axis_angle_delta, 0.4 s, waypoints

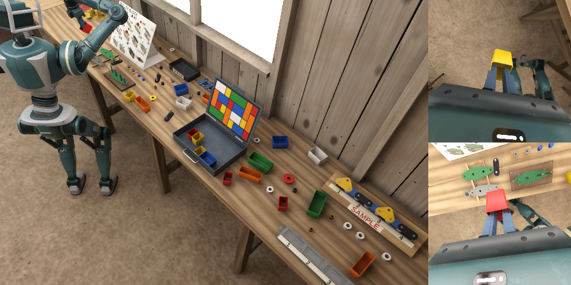R 342 -174 318, 9 -9 -99, -71 -70 0, 14. L 394 278 174, -3 1 -100, -20 -98 0, 14. Base. Camera -1298 -969 1274, 64 1 -77, 3 -100 1

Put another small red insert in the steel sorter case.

right position: -5.9 -0.9 3.3; rotation: -0.17 -0.19 0.97 17.2; gripper: 1.7
left position: -4.4 3.8 0.5; rotation: -0.03 -0.07 -1.00 17.6; gripper: 1.7
base: 0.0 0.0 0.0
